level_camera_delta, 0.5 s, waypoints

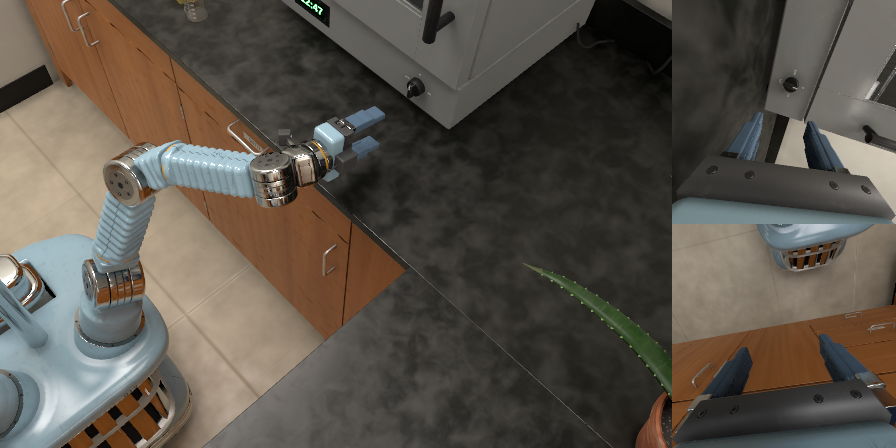R -505 1076 138, 0 100 0, 73 0 69, 94. L 91 926 777, 75 17 64, 8 -98 17, 58. Camera 1915, 2 85 53, 100 -3 0

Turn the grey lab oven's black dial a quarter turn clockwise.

R500500500 L537505554521497492500
